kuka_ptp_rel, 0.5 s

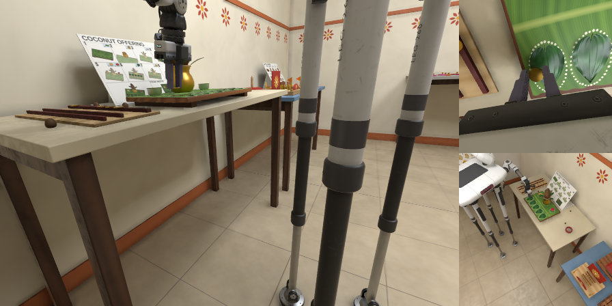R joints -32 97 94 139 97 82 -85, 521 -202 851, 13 -5 -99, -39 -92 -1, 26. Torso joints 599. Base. Camera 243 496 866, 15 -93 -33, -99 -14 -5

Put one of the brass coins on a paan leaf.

PTP_REL {A1 3.94, A2 -1.27, A3 2.92, A4 -1.67, A5 2.72, A6 -0.55, A7 -2.05}
GRIP(40.7)
